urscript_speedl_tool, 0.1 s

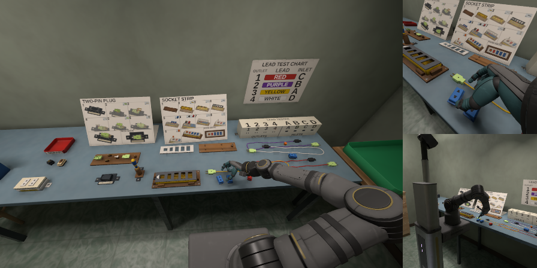R 121 666 421, -55 82 -16, -28 0 96, 33, tips 13 8 105, 13 71 106, 5 37 63. Base. Camera 724, 0 68 73, 100 0 0

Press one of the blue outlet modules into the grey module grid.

speedl(in_tool([0.000, 0.000, 0.000, 0.00, 0.00, 0.00]), a=5)
rq_move(149)
set_thumb([0.000, 0.000, 0.000])
set_index([0.000, 0.000, 0.000])
set_middle([0.000, 0.000, 0.000])
set_base([0.000, 0.000, 0.00])
